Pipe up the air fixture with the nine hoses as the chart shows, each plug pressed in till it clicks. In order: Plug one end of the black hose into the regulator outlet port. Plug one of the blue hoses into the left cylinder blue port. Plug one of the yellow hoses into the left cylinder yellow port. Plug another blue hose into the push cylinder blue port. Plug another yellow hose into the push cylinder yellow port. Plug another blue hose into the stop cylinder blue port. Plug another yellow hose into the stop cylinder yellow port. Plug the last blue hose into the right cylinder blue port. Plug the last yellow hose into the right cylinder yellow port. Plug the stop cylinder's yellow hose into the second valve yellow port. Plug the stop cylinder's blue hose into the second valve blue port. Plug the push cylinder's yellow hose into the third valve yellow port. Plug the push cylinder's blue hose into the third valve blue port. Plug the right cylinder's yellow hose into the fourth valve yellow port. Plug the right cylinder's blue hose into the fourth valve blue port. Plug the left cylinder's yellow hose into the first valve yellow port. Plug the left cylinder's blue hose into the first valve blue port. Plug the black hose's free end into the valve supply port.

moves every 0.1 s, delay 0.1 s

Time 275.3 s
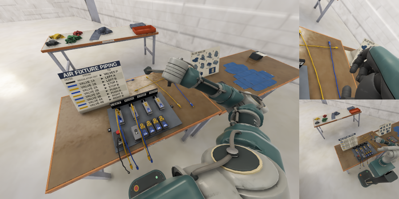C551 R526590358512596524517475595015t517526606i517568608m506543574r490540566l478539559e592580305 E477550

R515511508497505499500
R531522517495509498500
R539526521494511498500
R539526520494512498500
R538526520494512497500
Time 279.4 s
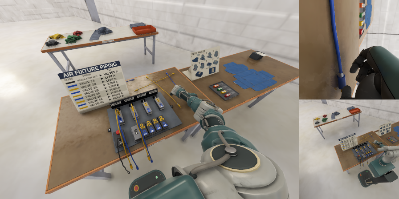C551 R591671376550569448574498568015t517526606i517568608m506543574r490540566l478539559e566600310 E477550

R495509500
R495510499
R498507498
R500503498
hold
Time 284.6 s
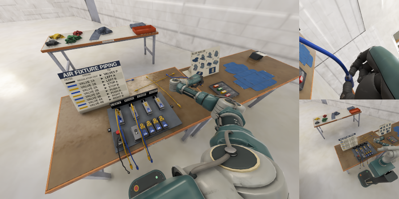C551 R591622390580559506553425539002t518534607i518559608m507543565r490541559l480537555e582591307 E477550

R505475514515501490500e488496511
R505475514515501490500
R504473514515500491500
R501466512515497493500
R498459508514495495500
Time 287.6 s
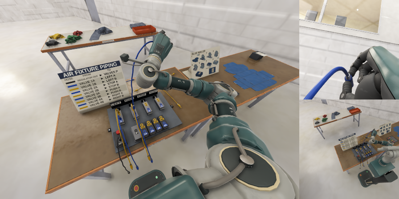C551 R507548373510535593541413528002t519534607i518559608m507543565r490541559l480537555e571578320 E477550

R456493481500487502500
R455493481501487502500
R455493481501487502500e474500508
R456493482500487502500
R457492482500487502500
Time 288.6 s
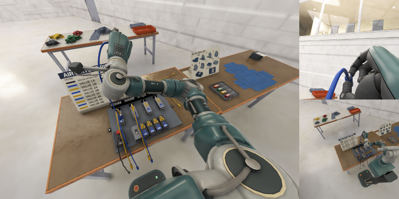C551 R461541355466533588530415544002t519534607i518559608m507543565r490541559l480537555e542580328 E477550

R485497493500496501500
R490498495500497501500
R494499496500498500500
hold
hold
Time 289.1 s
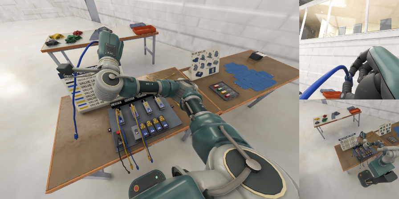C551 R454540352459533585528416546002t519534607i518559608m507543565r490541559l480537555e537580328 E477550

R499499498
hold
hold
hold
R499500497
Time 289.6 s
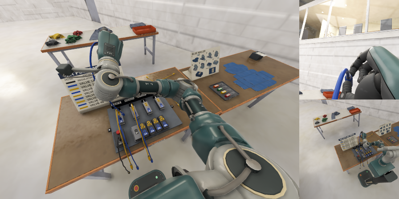C551 R454540352459533585527416546002t519534607i518559608m507543565r490541559l480537555e537580328 E477550

hold
R500500497
hold
hold
hold
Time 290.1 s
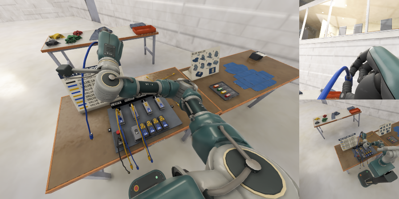C551 R454540352459533585527416546001t520534606i518559608m507543565r490541559l480537555e537580328 E477550

hold
hold
R499499498
hold
B499498501
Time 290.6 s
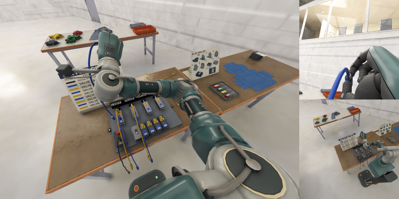C551 R454540352459533585527416546001t519534606i518559608m507543565r490541559l480537555e537580328 E477550

B498494503
B497488505
B496482507
B494476509
B492470512
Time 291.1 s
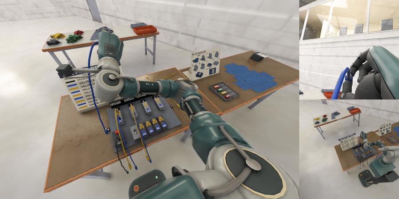C551 R454540352459533585527416546001t520535606i518559608m507543565r490541559l480537555e538580328 E477550

B491465514
B490461516
B489458518
B489454520
B488451521
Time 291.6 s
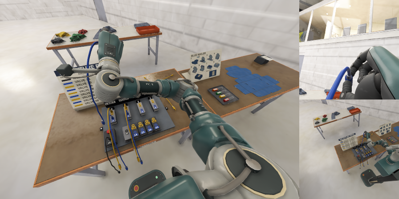C551 R454540352459533585528416546001t520535606i518559608m507543565r490541559l480537555e537580328 E477550

B487448521
B486446522
B487445523
B487444523
B486445523
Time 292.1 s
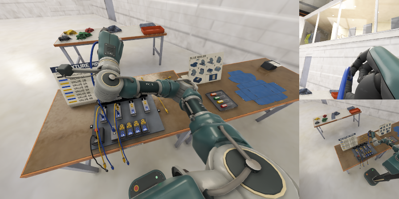C551 R454540352459533585528416546001t520535606i518559608m507543565r490541559l480537555e537580328 E477550

B486446522
B487447522
B488449521
B488452520
B489455518
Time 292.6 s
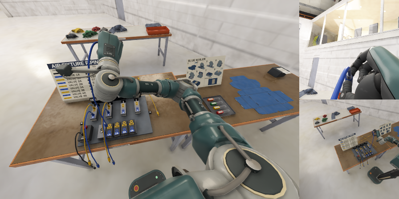C551 R454540352459533585528416546001t520535606i518559608m507543565r490541559l480537555e537580328 E477550

B490459517
B491463516
B492468514
B493473511
B494479508
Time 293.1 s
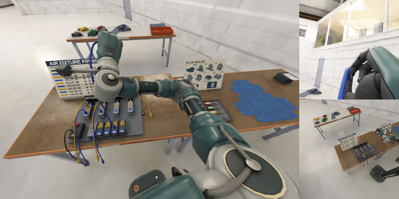C551 R453540352459533585528416546001t520535606i518559608m507543565r490541559l480537555e536580328 E477550

B496485506
B497491504
hold
hold
hold
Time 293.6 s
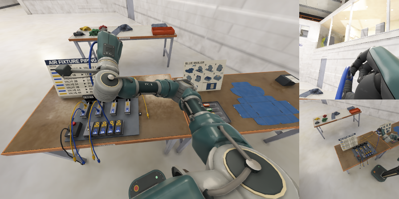C551 R453540352459533585527416546001t520535606i518559608m507543565r490541559l480537555e536580327 E477550

hold
hold
hold
hold
hold
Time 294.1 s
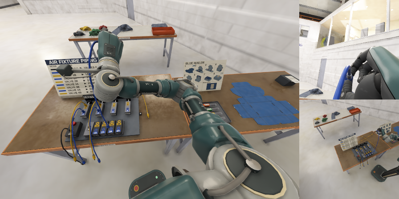C551 R454540352459533585528416546001t520535605i518559608m507543565r490541559l480537555e537580328 E477550

hold
hold
hold
hold
hold
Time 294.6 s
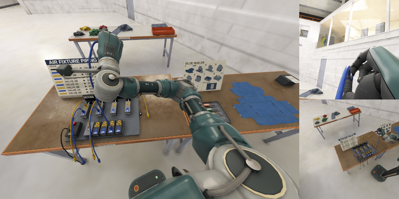C551 R454540352459533585528416546001t520536605i518559608m507543565r490541559l480537555e537580328 E477550

hold
hold
hold
hold
hold
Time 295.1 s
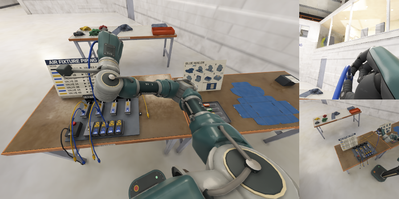C551 R454540352459533585528416546000t520536605i518559608m507543565r490541559l480537555e537580328 E477550

hold
hold
hold
hold
hold
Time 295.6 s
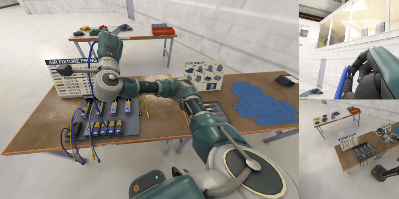C551 R454540352459533585528416546000t520536605i518559608m507543565r490541559l480537555e537580328 E477550

hold
hold
hold
hold
hold
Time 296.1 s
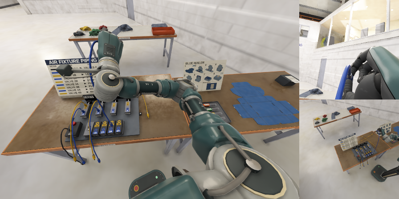C551 R454540352459533585528416546000t520536605i518559608m507543565r490541559l480537555e537580328 E477550

hold
hold
hold
hold
hold
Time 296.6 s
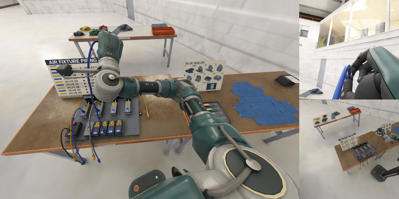C551 R454540352459533585528416546000t520536604i518559608m507543565r490541559l480537555e537580328 E477550

hold
hold
hold
hold
hold
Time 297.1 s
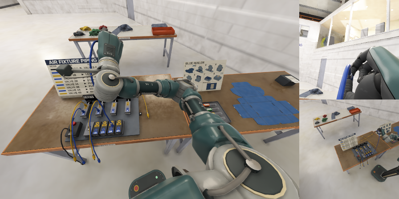C551 R454540352459533585528416546000t520536604i518559608m507543565r490541559l480537555e537580328 E477550

hold
hold
hold
hold
hold
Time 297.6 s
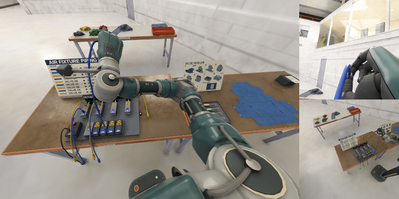C551 R454540352459533585528416546000t520537604i518559608m507543565r490541559l480537555e537580328 E477550

R496506493500498499500
R492513487499496499500
R489520481498495499500
R487525477498494498500e498513495
R485530474498492498500e499514494
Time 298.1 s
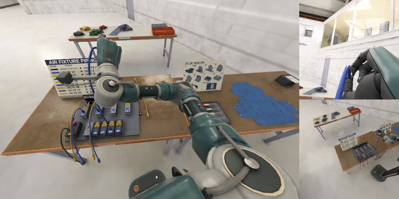C551 R451545347455535582524416549000t520537604i518559608m507543565r490541559l480537555e536584326 E477550

R483533472497491498500e499517493
R483534471497491497500e497518491
R483534471497491497500e497518491
R483535472497491497500e498518490
R484536474496492497500e499517490
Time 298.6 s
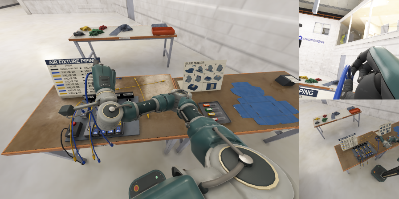C551 R443563333445541573512418555000t520537603i518559609m507543565r490541559l480537555e534593322 E477550

R487539477495493498500e501518489
R490542481494495498500e504519488
R494544487493497499500e507519488
R497546491492498499500e510517488
R499547494491499499500e511517487
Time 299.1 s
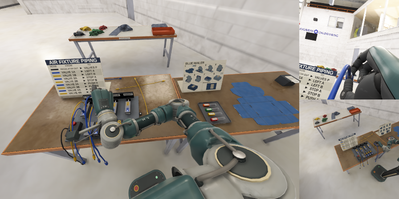C551 R437585322439549562503423564000t520537603i518559609m507543565r490541559l480537555e535603316 E477550

R500546496491500499500e511515487
R500547499489500499500e512513488
R500546503488499498500e513510491
R501540510486499498500e514504495
R502532517484499498500e515498500
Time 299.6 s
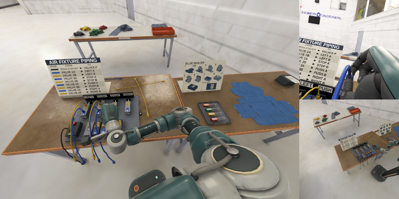C551 R436611321439561551501436577000t519537603i518559609m507543565r490541559l480537555e541610310 E477550

R503526522483499498500e515493504
R502522524483498497500
R502519525483498497500
R502520525483498498500
R503524527483498498500
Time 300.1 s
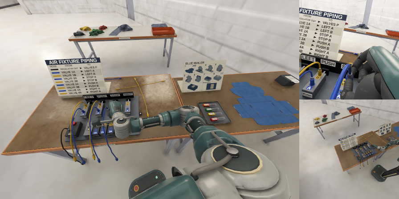C551 R437626332442576528496462593000t519537603i518559609m507543565r490541559l480537555e548608311 E477550

R503528528484498498500e508489507
R504529527486499498500e506491506
R504528524488499499500e504493505
R504524520491498499500
R504521516493498499500
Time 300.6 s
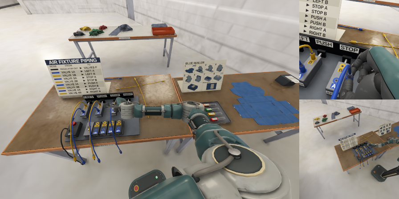C551 R439642346444583504492490599000t519537603i518559609m507543565r490541559l480537555e551603314 E477550

R502516512495499499500
R501512509496500499500
R500507505
R500504502498500500500
hold
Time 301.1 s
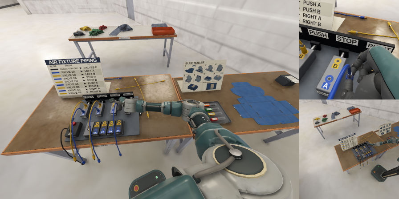C551 R440650352445584495490499599000t519537603i518559609m507543565r490541559l480537555e551602315 E477550

R500500499
hold
hold
hold
hold
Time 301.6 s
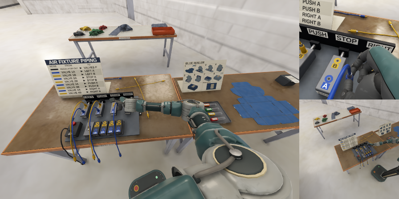C551 R440651353445583494490500599000t519537603i518559609m507543565r490541559l480537555e551602315 E477550

hold
R483504500506500502500
R467507501512500504500
R464509500512500504500e470516491
R473508500509500504500
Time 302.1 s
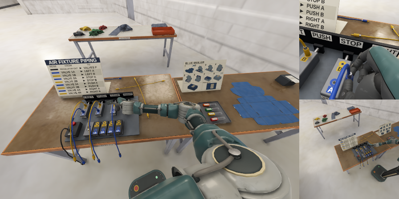C551 R433652354443582501490492599000t519537604i518560609m507543565r490541559l480537555e545606313 E477550

R486505499
hold
R500499499501500500500
hold
hold
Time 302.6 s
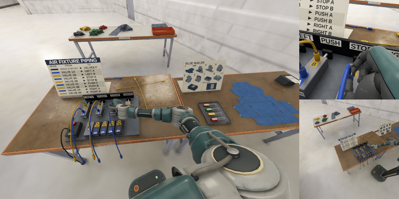C551 R426654354440579508490483598000t519537604i518560609m507543565r490541559l480537555e539609311 E477550

hold
hold
R500499499
R500499500
hold
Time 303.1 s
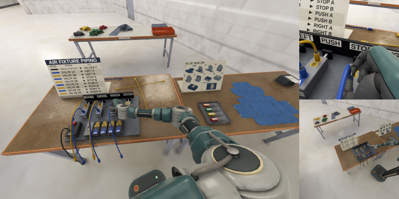C551 R426654354440579508490483598000t519537604i518560609m507543565r490541559l480537555e539609311 E477550

hold
hold
hold
hold
R499501500501500498500
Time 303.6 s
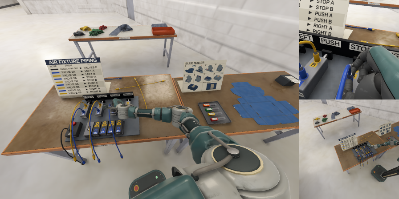C551 R426654355440579508490483598000t519537604i518560609m507543565r490541559l480537555e539609311 E477550

R498502501502500496500
hold
R499500498501500498500
R500500498
R499500498500500500500
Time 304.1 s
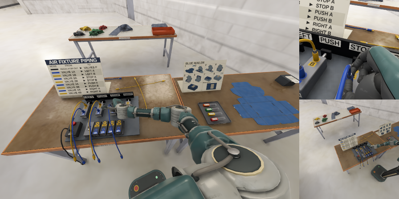C551 R426655355443582509490481598000t519537604i518560609m507543565r490541559l480537555e538609311 E477550

hold
hold
R500502499
R500505499
R500508498
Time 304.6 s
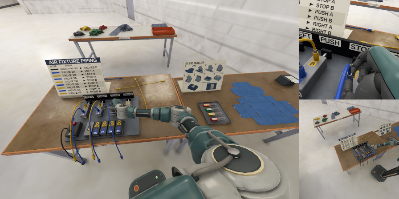C551 R426655355443582509490481598000t520536604i518560609m507543565r490541559l480537555e538609311 E477550

hold
R500508499
hold
hold
R502507499
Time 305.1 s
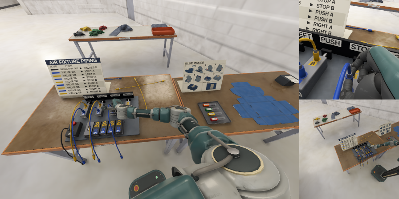C551 R425656356442581510489481598000t520537604i518560609m507543565r490541559l480537555e537609311 E477550

hold
hold
hold
hold
hold
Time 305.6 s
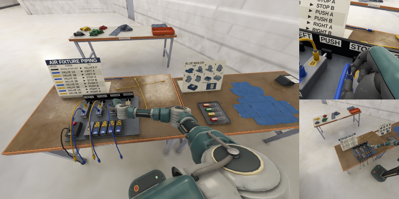C551 R426656356442581510489481598000t520536604i518560609m507543565r490541559l480537555e537609311 E477550

hold
hold
hold
hold
hold
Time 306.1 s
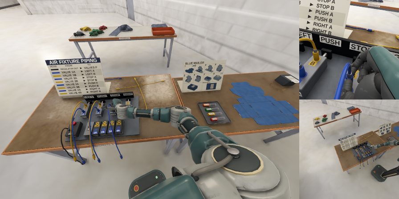C551 R426656356442581510489481598000t520536604i518560609m507543565r490541559l480537555e537609311 E477550

hold
R501504499
R501500499
R501496499
R500493499
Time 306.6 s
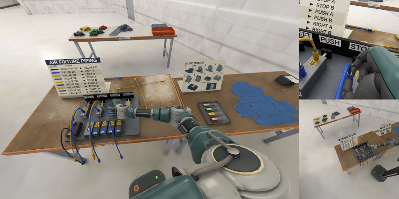C551 R426655355443582509489481598000t520536604i518560609m507543565r490541559l480537555e538609311 E477550

R499493498
hold
hold
hold
hold
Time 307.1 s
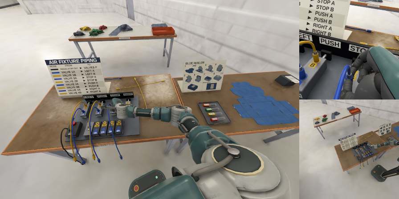C551 R426653355443582509490481598000t520536604i518560609m507543565r490541559l480537555e538609311 E477550

R500499499
hold
hold
R500503501501500495500
R500507503502500490500
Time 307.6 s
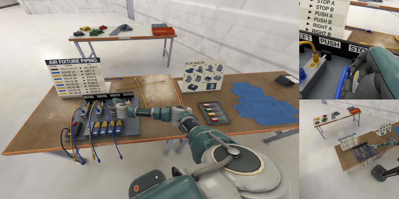C551 R426653355443582509490481598000t520536604i518560609m507543565r490541559l480537555e538609311 E477550

R500505502502500492500
hold
hold
hold
hold
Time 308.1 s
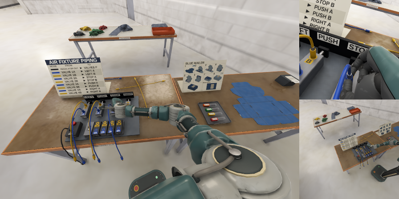C551 R427655357451586512488480597000t520536604i518560609m507543565r490541559l480537555e536607313 E477550

hold
hold
hold
R500501499500500499500
R499503498499500498500
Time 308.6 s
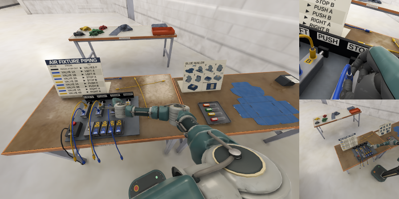C551 R427655357451586511488480597000t520536604i518560609m507543565r490541559l480537555e536607313 E477550

R499505497499500496500
R500506497
R500506497499500498500
R501507497
hold
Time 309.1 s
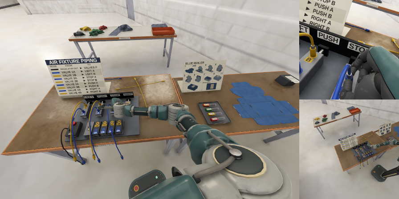C551 R427656357454588511487481597000t520536604i518560609m507543565r490541559l480537555e534607313 E477550

hold
hold
hold
R501506498
hold
